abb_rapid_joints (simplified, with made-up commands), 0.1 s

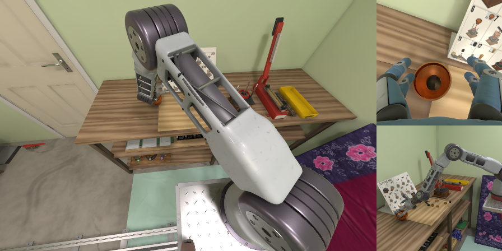R joints -34 62 89 54 -32 43, 906 343 102, 81 2 -58, 20 -95 25, 111, tips 19 -64 147, 18 63 147, -18 64 147, -18 -63 147. Torso joints 550. Base. Head -6 54. Camera 195 183 672, 58 -6 -81, -10 -99 0
MoveAbsJ [-33.6,61.7,88.9,54.2,-32.3,43.1], v10, fine, tool0;
g_MoveTo 111.2;
Set_thumb [18.8,-63.8,146.7];
Set_index [18.4,63.4,146.6];
Set_middle [-18.4,63.6,147.1];
Set_ring [-18.4,-63.4,146.6];
Set_torso [550.2];
Set_base [0.0,0.0,0.0];
Set_head [-5.8,54.4];

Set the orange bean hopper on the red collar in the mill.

MoveAbsJ [-33.8,62.6,87.5,53.0,-31.1,42.9], v150, fine, tool0;
g_MoveTo 111.1;
Set_thumb [18.7,-63.4,146.7];
Set_index [18.4,63.4,146.5];
Set_middle [-18.4,63.4,147.0];
Set_ring [-18.4,-63.3,146.5];
Set_head [-5.8,54.3];
